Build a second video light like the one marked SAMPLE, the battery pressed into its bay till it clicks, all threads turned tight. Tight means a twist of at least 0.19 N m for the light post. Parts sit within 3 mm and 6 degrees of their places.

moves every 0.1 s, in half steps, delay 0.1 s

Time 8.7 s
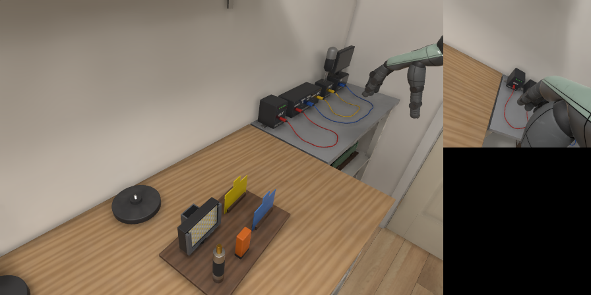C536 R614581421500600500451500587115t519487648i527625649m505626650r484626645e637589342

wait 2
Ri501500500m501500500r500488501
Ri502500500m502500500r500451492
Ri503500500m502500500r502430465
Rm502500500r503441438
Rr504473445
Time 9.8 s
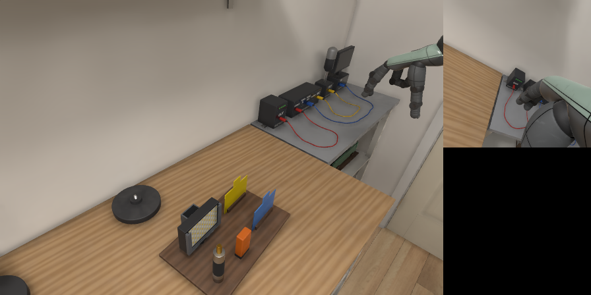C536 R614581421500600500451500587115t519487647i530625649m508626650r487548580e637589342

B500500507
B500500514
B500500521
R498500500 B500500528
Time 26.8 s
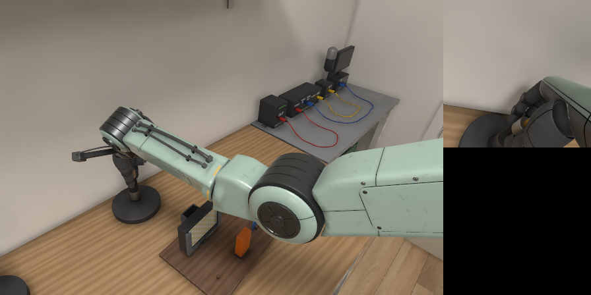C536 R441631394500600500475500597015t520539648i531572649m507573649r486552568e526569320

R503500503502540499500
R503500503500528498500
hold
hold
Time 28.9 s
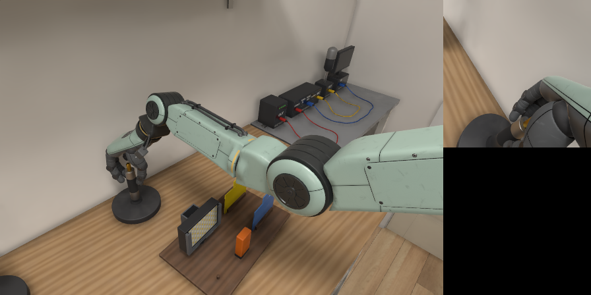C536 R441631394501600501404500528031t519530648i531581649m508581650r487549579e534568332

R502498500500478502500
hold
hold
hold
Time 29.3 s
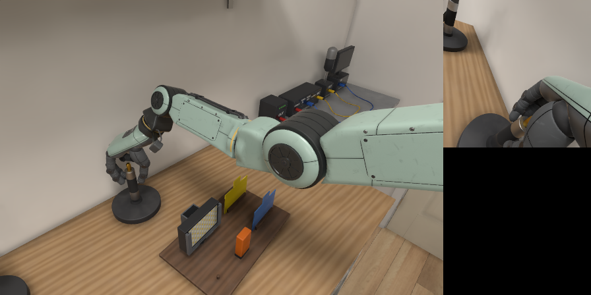C536 R441631394500600500400500509031t519530648i531581649m508581650r487549580e533561337

R498498500t500502500m500498500
Rt500504500i500497500m500496500
Rm500496500
Rt500503500i500497500m500496500
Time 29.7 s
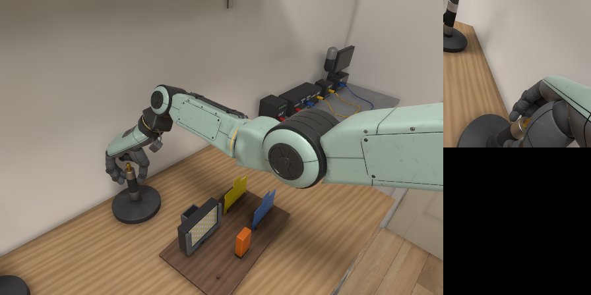C536 R441631394500600500400500509028t519532648i531580649m508579650r487549580e532561337

Rt500503500i500497500m500496500
Rt500499500i500497500m500496500
Ri500497500m500495500
R500500500500504500500i500497500m501500500
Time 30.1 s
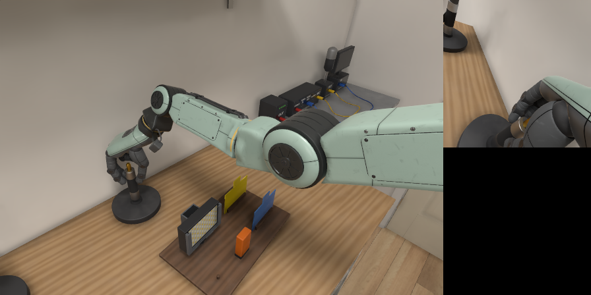C536 R441631394500600500400500509021t519534648i531576649m508574650r487549580e533561337

R500500500500514500500i500497501
R500500498500528500500i500497501m500501500
R502500499500542500500t501506499i499499499m500496499
R502502500500550500500t502516496i498494497m499491497r500500497
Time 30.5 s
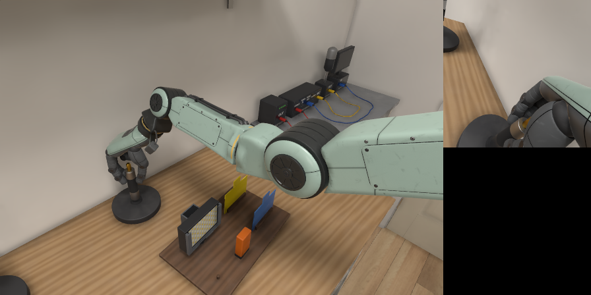C536 R441631394500600500402500520021t519533648i531573650m508574650r487549580e534565334

R500502500500554498500t503527492i498489495m499486494r500500496
R501500502500556498500t503530490i498486495m499484493
R501500502502558500500t503530489i498485495m499484493r500500497
R500500502502558500500t502529489m499483493r500500497
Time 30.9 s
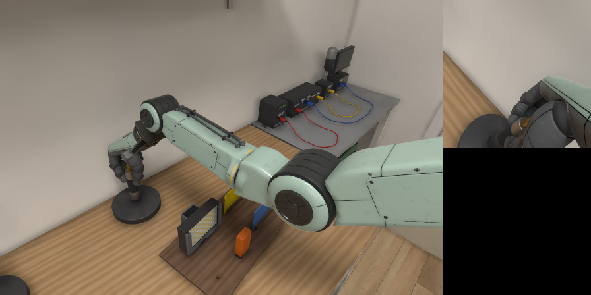C536 R441631394500600499418500558016t520537648i531573649m508573650r487549576e535573326

R500500500500556498500r500500497
R500500502500558498500r500501497
R501500502500558500500r500501497
R502500500500558500500
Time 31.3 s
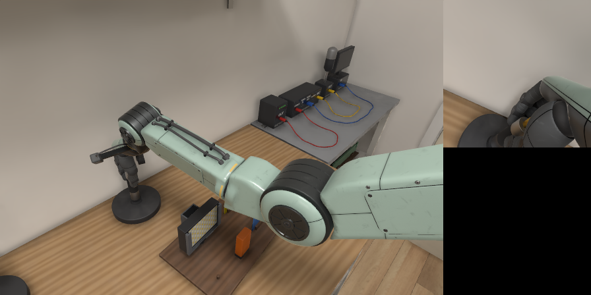C536 R441631394500600500451500587016t521537648i531572649m508572650r487549572e530573321

R502500500500552498500r500501497
R500500500502544499500
R500500500500540498500
R502500500500526500500t501530489r500501499
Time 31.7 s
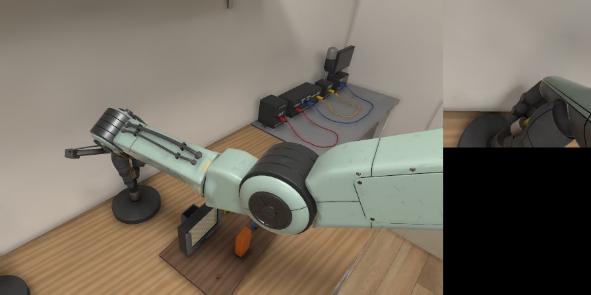C536 R441631394500600500489500599016t521537648i531572649m508572650r487550569e522564320

R500500500t501528489i497487495m499485492
Rt500522492i498490496m499488494r500501499
hold
Rt500523492
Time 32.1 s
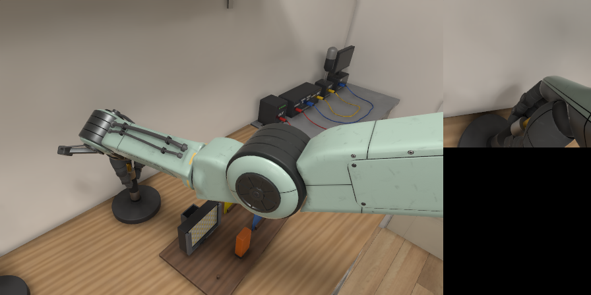C536 R441631394500600500500500600016t520537648i530572649m508572650r486551568e518558321

R500492500t500527491i498488496m500486494
R500480498t499522493i498490497m500488495
R501472486t500524492m499487494
R502466467t500526490i498487495m499485492
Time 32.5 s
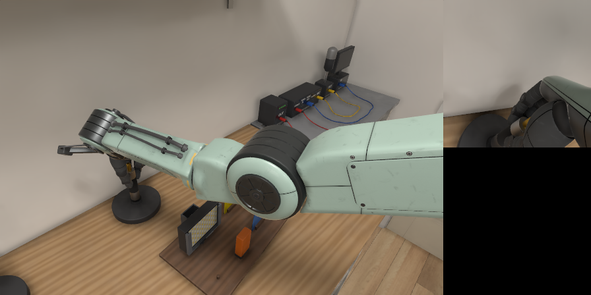C536 R441630394500600500500500600016t520537648i531573650m509573651r486552567e519559320

R505468437t501528489i497484494m499481490
R505474411i497483494
R504484396t501526490
R501492393
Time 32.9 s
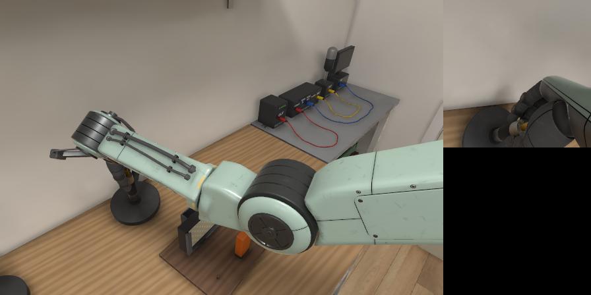C536 R442627384500600501501499600017t519539648i532575650m509576651r486552567e523570313

R499486401
R502478406t505529489i497485494m498482491
R505464417
R507468428
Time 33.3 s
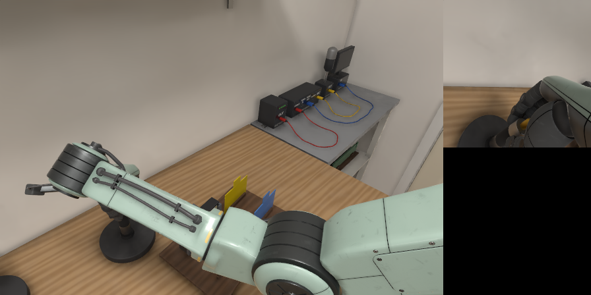C536 R442628362500600501500499600015t518538648i531572650m509573651r486552567e528581301

R503478443
R500488455
R501494471
R499500485
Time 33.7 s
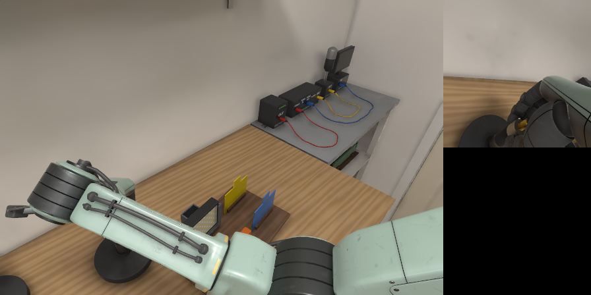C536 R444627350500600501500499600015t519539648i531574650m507573651r486552567e530584295

R499500494
hold
hold
R500520500t502517494i498490496m500489495
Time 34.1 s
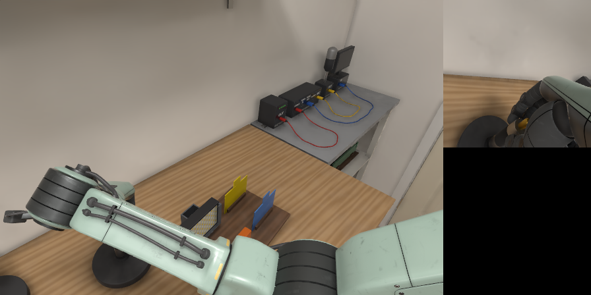C536 R444627349500600501500499600015t520540648i531574650m507573651r486552567e530584294

R501526506498496500500t500503499i500498499m500498499
R501526504497488497500t501500500i500501500m500501500
R501526504495476497500i500502501m500502501
R501520506491456496500t500501500
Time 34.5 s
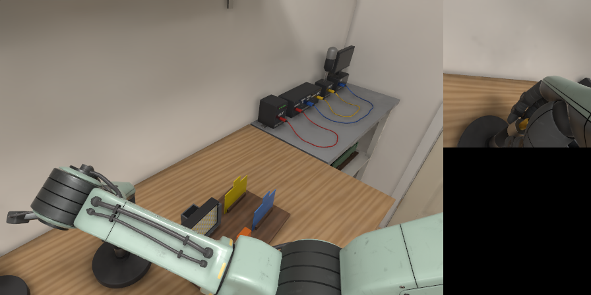C536 R444628349500600500496500600017t519537648i532574650m507574650r486552567e530585295

R501508506486438497500t500500499i500502500m500501500
R503502505486432497500t500498500i500504500m500504500
R503502505487430495500t499494500i500507500m500510499r500498505
R499504504488428491500t499492500i499507500m501509499r500497508
